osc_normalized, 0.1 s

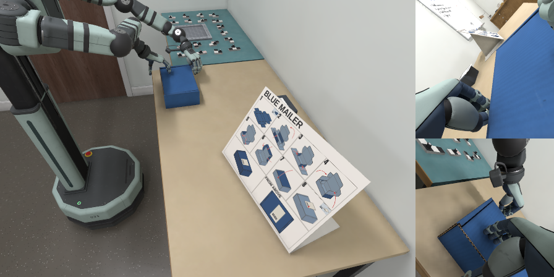R 467 89 865, 2 0 -100, 99 12 2, 77, tips 13 -5 105, 17 84 105, 2 85 105, -11 84 102. L 646 90 844, 14 -27 -95, -45 84 -30, 0, tips 12 -37 103, 18 -44 105, 4 -42 105, -10 -42 102. Base. Camera 491 -1037 1511, 14 69 -71, 98 -19 1

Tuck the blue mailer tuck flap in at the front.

[-0.005, 0.009, 0.000, 0.000, 0.000, 0.000, -0.78, 0.000, 0.000, 0.000, 0.000, 0.000, 0.000, 0.000, 0.000, 0.000, 0.000, 0.000, 0.000, 0.000, 0.000, 0.000, 0.000, 0.000, 0.000, 1.00, 0.000, 0.000, 0.000, 0.000, 0.000, 0.000, 0.000, 0.000, 0.000, 0.000, 0.000, 0.000, 0.000, 0.000, 0.000]
